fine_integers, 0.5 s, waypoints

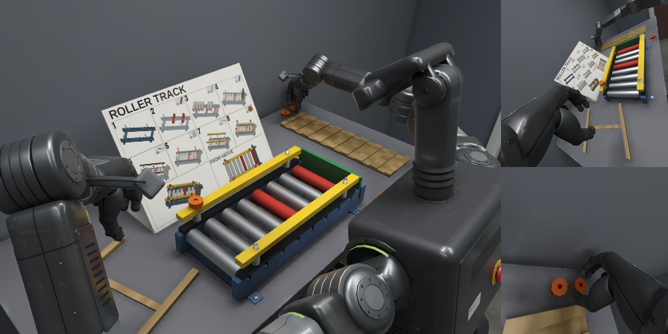R 740 -486 24, 9 -5 -99, 85 -51 10, 36, tips 15 21 124, 23 73 125, 6 72 125, -10 40 66, -22 39 60. L 361 400 281, 11 -13 -99, -63 76 -17, 38, tips 15 -20 124, 24 -73 125, 6 -73 125, -10 -40 66, -22 -39 59. Base. Camera -89 614 693, 57 -60 -56, -72 -70 2
73999,-48602,2371,26569,14982,741,3640,1497,2103,12399,2343,7253,12517,620,7233,12543,-1000,4016,6631,-2160,3909,5993,36053,39965,28121,-10407,28893,-2448,3840,1494,-1994,12407,2388,-7339,12548,597,-7329,12502,-1015,-4013,6571,-2169,-3937,5950,0,0,0

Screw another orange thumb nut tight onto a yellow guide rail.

74008,-48610,1791,26559,14992,752,2581,1515,2363,12405,2342,6596,12518,618,6394,12546,-1029,4019,6656,-2128,3907,6039,36021,39974,28137,-10406,28893,-2449,3822,1555,-1969,12406,2393,-7344,12546,629,-7268,12496,-1016,-4011,6580,-2141,-3946,5954,2,0,0
